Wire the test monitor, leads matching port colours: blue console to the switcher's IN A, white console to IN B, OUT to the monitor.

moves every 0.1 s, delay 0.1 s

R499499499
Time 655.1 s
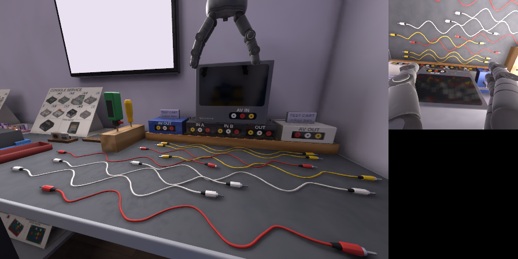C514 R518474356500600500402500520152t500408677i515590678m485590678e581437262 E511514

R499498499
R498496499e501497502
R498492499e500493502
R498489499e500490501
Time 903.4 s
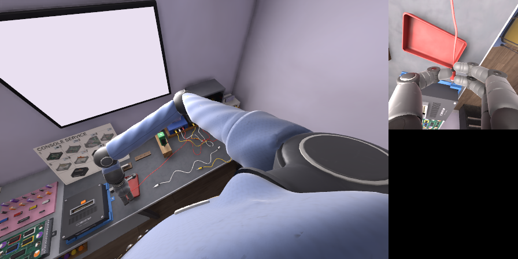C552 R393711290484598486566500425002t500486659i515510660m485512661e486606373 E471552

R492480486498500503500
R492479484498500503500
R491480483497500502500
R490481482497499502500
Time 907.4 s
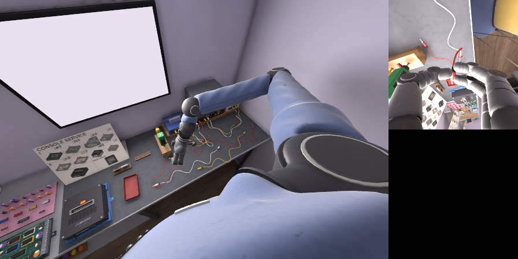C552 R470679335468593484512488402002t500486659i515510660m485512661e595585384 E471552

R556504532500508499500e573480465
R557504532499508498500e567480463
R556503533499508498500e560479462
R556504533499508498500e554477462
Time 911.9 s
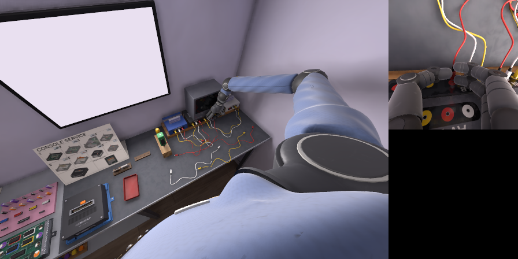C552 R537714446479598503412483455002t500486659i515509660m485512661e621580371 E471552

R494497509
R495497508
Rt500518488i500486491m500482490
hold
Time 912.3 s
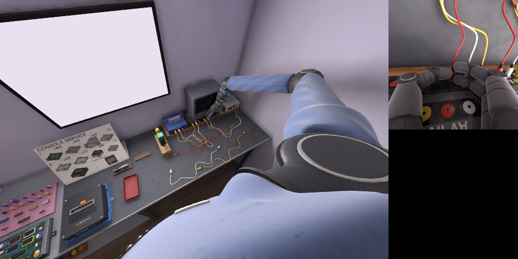C552 R536714448479598503412483455002t500486659i515510660m485512661e619581373 E471552

hold
R499497499
R501497495
hold
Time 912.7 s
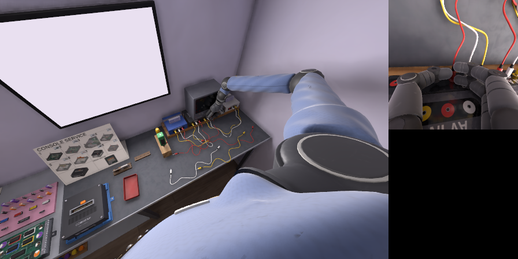C552 R536714448479598503413483454002t500486659i515509660m485512661e620581372 E471552

R501497495
hold
hold
R500498496500500500500t500518488m500484491
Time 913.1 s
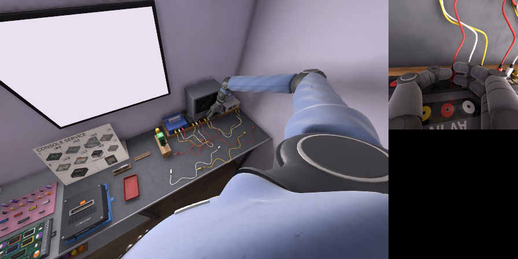C552 R536714447479598503412483455002t500486660i515509661m485512661e621580370 E471552

R500498497t500510493i500494495m500491494
Rt500499498i500504498m500501497
R501497497499500500500t500494500i500509500m500506499
Rt500493500i500510500m500507499
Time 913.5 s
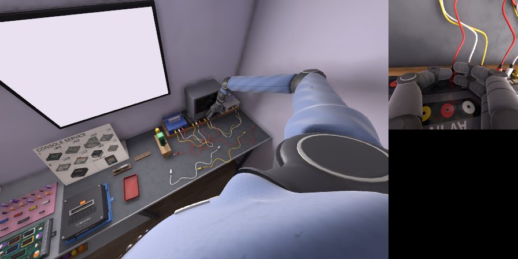C552 R536714447479598503412483455003t500486659i515510659m485512660e621580371 E471552

Rt500494500i500507501
Rt500498499
Rm500501500
R500498498t500501500
R501492497
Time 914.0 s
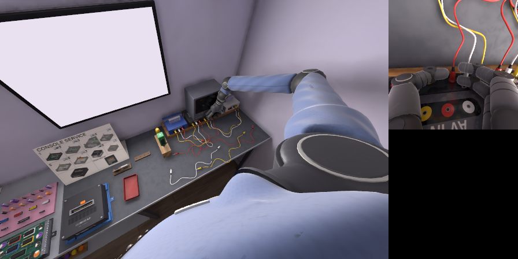C552 R536714447479598503412482455017t500480658i515519660m485519660e621580371 E471552

R503485495
R505479485501497499500
R505477472501493499500
R501480456501488499500e521485488
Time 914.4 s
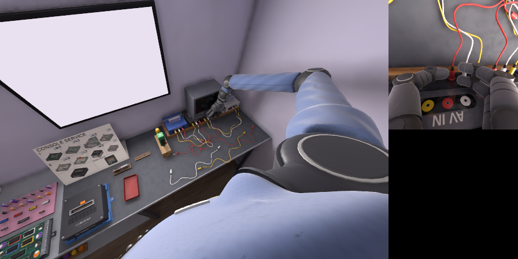C552 R538709444480598503413483454016t500480659i515519660m485519660e624577369 E471552

R494486445501484499500
R478491444502481499500
R463494448502479499500
R451496453501478498500
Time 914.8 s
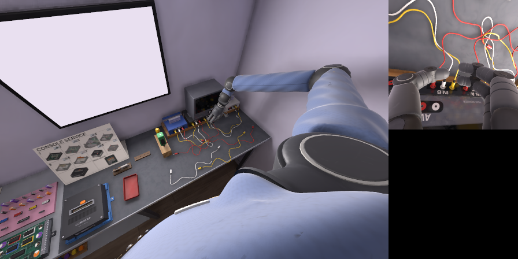C552 R534702424481598502425487435016t500480659i515519660m485519660e632572364 E471552

R447497458501479498500e472509519
R446498460502480499500e469508520
R447497460502480499500
R447497458502479499500
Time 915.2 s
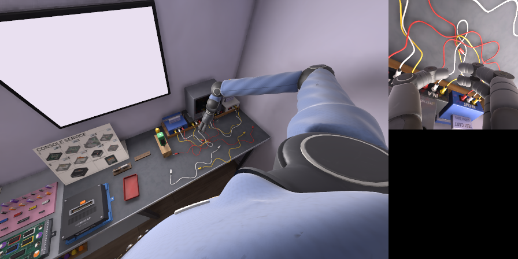C552 R513701405483599500449491414016t500480659i515519660m485519660e623576371 E471552

R447497459502479498500
R445497458502479498500e452511523
R446497460502480499500e450509521
R447498460502480499500e447510519
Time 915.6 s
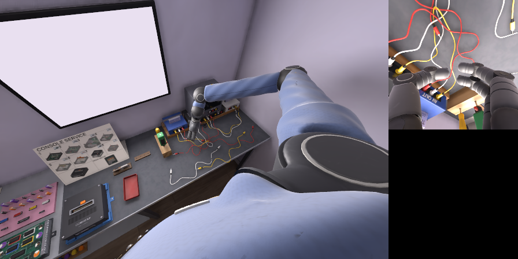C552 R489701387486599498479495402016t500480659i515519660m485519660e604581381 E471552

R449503460502480498500e444513517
R455519465502481498500e446519512
R466535474502483499500
R480543483502487500500
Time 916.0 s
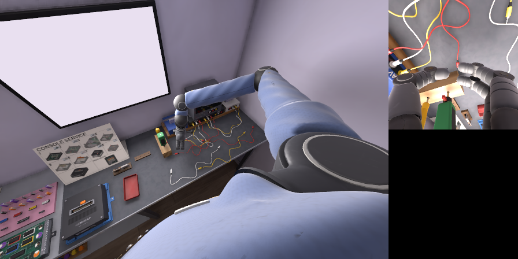C552 R468704371489599498508499400016t500480659i515519660m485519660e580587389 E471552

R493542493501492500500
R500533498501496500500
R501523499
R500511499501499501500
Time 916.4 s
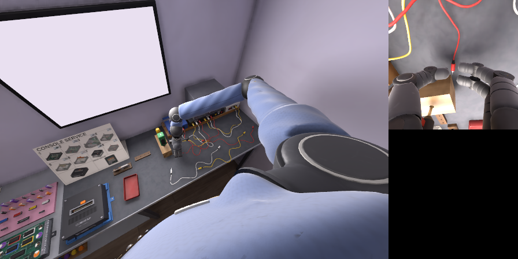C552 R463722367491600498522500403016t500480659i515519660m485519660e571597388 E471552

hold
R500498499500500500500
hold
R500499499
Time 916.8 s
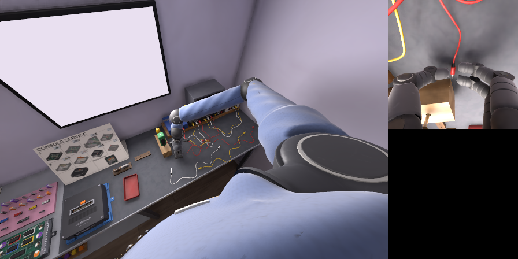C552 R463725367490599498523500403016t500480659i515519660m485519660e571599387 E471552

hold
hold
R500503498500501500500
R499507498
R499509498500501501500
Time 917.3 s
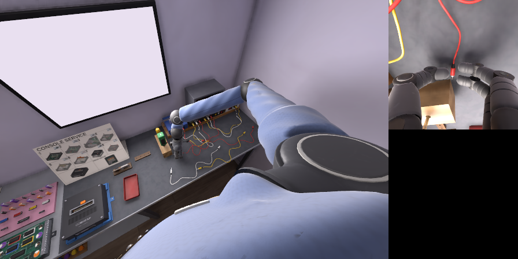C552 R463726367490599498522500403016t500480659i515519660m485519660e571599387 E471552

R500508498
R501507498501501500500e500502499
R500505499
R499502499
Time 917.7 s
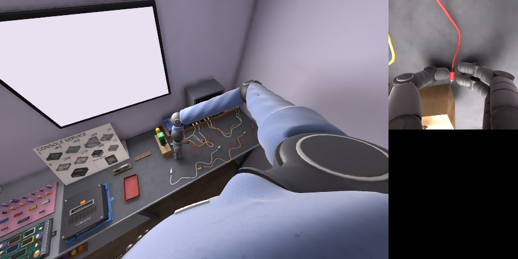C552 R463730367490599498521501402016t500480659i515519660m485519660e571601386 E471552

hold
Ri500500501
hold
Rt500504500i500497501m500496500
R499498499500501500500t500505500i500496501m500495500
R499497499i500496501m500495500
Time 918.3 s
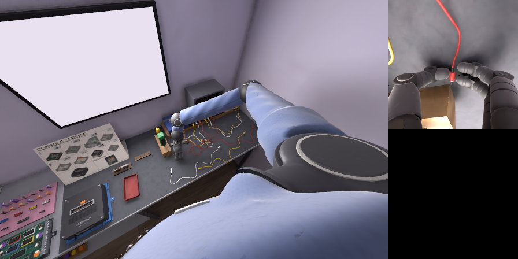C552 R463731367490599498521501402013t500482659i515517660m485517660e570602386 E471552

R499497499500502500500t500504500i500495500m500495500
Rt500503500i500495500m500495500
R500498499500501500500t500501500i500495500m500495500
R500498499500501500500t500502498i500497498m500497498
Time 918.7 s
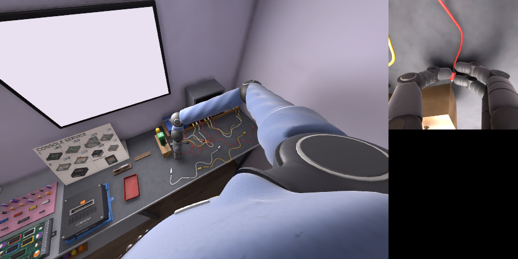C552 R463730367490599498519500402004t500486659i515513661m485512661e570601386 E471552

R500499499500501500500t500510494i500491495m500492495
Rt500517490i500487492m500487492
Rt500518489i500485492m500486492
Ri500486492
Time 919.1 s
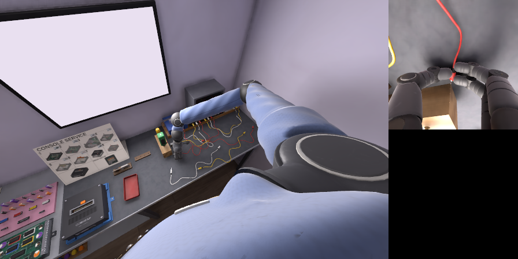C552 R463730367489599498518500402002t500487659i515511660m485512660e571602386 E471552

R500498498t500516490i500487493m500486492
R501493499t500513492i500490495m500489494
R502486501500501500500
R505476503501502500500m500488494
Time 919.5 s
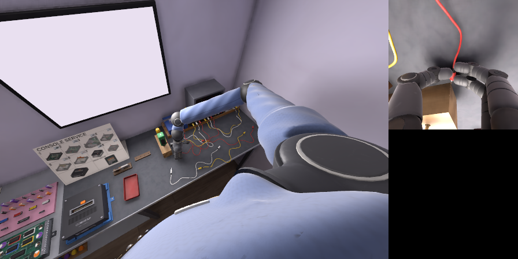C552 R463728367489599498517500402002t500487659i515511660m485512661e571601386 E471552

R508466504501503500500
R515457505500504500500t500514491i500489493m500488493
R524450506501506500500t500516490i500487493m500486492e529470502
R536451505501508499500t500517488i500486491m500485491e540467499
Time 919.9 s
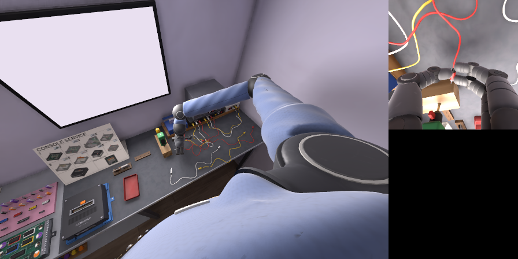C552 R468713370489599500512501401002t500487659i515511660m485511661e578594387 E471552

R545455504501509499500t500518488i500485491m500484491e549470493
R552461502501510499500e556472487
R556466502502511499500
R558469504502511499500
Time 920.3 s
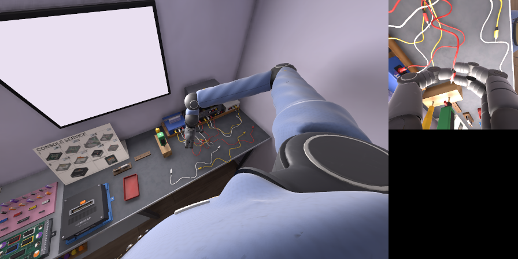C552 R489694372489599504498504400002t500487659i515510660m485511661e598580384 E471552

R558473506501511499500
R560479513501510499500
R559487521501510500500e560479462
R558494527501509500500t500517489i500486492m500485491e552480462
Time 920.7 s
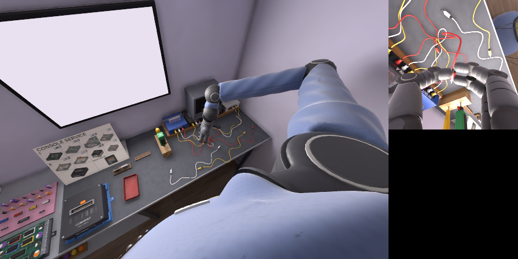C552 R514684377490599508482506402002t500487659i515510660m485511661e623571372 E471552

R556499532502508499500t500514491i500489494m500488493
R555502534502507499500
R553502533501507500500
R555502534501507500500
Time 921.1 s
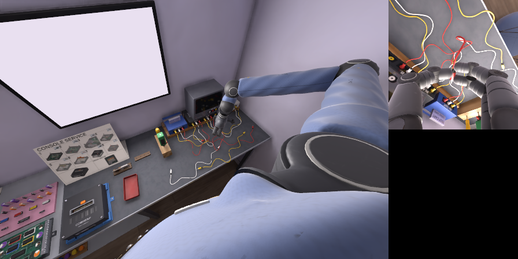C552 R539685391492599511470508405002t500487659i515511660m485511661e642564356 E471552

R554502532502507500500t500513492
R554502533502508499500
R555502534502508499500
R552503535502508500500t500514491
